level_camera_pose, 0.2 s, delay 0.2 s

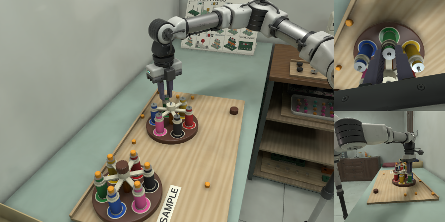R -26 466 747, 0 100 0, 86 0 52, 20. Base. Camera 576, -3 58 81, 100 5 0
R493616437500600500586500552020 B500500500

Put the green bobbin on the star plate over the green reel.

R493618437500600500586500552034
